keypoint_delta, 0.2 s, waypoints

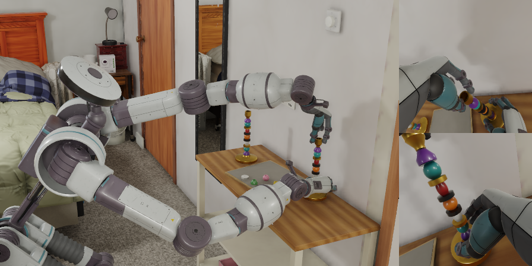R 487 928 1895, 10 56 82, 99 -12 -4, 59, tips 22 18 153, 30 98 155, 6 98 154. L 479 712 1893, 0 100 0, -67 0 -74, 0, tips 3 -44 154, 40 -72 155, 9 -55 87. Base. Camera 1787, 0 34 94, 100 0 0

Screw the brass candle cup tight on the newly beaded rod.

R501504501496504499505502498t497500500i500500500m500501500 L502502502488500486511500510t512513500i488488500m500500500 B500500500
